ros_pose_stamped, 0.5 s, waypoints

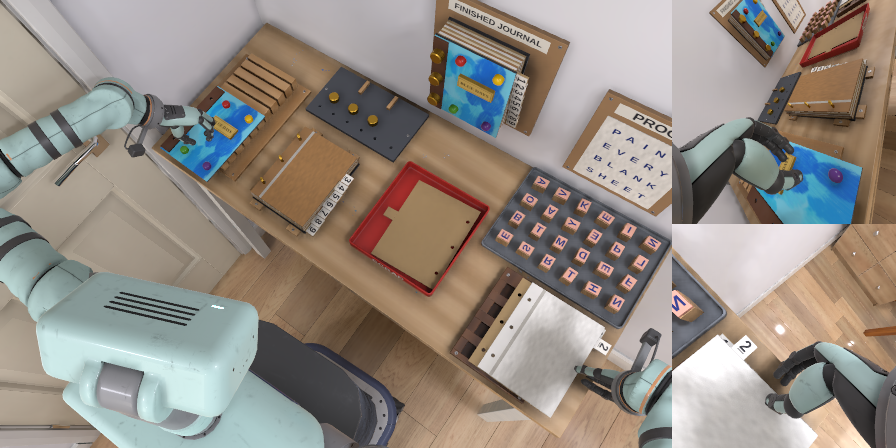R 407 -444 35, 5 69 -72, -5 -72 -70, 20, tips 13 23 104, 20 56 105, 6 56 105. L 415 423 120, -1 0 -100, -83 55 1, 21, tips 13 -23 104, 20 -56 105, 5 -56 105. Base. Camera 163 -223 1029, 24 29 -92, 54 -83 -12
right_pose: {position: {x: 0.4069, y: -0.4440, z: 0.0348}, orientation: {x: -0.926, y: 0.033, z: -0.011, w: 0.376}}
right_gripper: {position: 0.0200}
right_thumb: {thumb_x: 0.0126, thumb_y: 0.0230, thumb_z: 0.1040}
right_index: {index_x: 0.0204, index_y: 0.0556, index_z: 0.1052}
right_middle: {middle_x: 0.0055, middle_y: 0.0556, middle_z: 0.1051}
left_pose: {position: {x: 0.4146, y: 0.4226, z: 0.1199}, orientation: {x: 0.472, y: -0.881, z: -0.002, w: 0.002}}
left_gripper: {position: 0.0207}
left_thumb: {thumb_x: 0.0128, thumb_y: -0.0227, thumb_z: 0.1041}
left_index: {index_x: 0.0202, index_y: -0.0560, index_z: 0.1047}
left_middle: {middle_x: 0.0054, middle_y: -0.0559, middle_z: 0.1047}
base: {forward: 0.0000, left: 0.0000, turn_left: 0.000}

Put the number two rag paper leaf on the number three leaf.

right_pose: {position: {x: 0.4093, y: -0.4188, z: 0.0306}, orientation: {x: -0.911, y: 0.032, z: -0.014, w: 0.412}}
right_gripper: {position: 0.0201}
right_thumb: {thumb_x: 0.0126, thumb_y: 0.0228, thumb_z: 0.1041}
right_index: {index_x: 0.0205, index_y: 0.0555, index_z: 0.1052}
right_middle: {middle_x: 0.0055, middle_y: 0.0562, middle_z: 0.1053}
left_pose: {position: {x: 0.4144, y: 0.4226, z: 0.1200}, orientation: {x: 0.472, y: -0.881, z: -0.002, w: 0.003}}
left_gripper: {position: 0.0208}
left_thumb: {thumb_x: 0.0129, thumb_y: -0.0223, thumb_z: 0.1039}
left_index: {index_x: 0.0202, index_y: -0.0563, index_z: 0.1050}
left_middle: {middle_x: 0.0053, middle_y: -0.0569, middle_z: 0.1046}
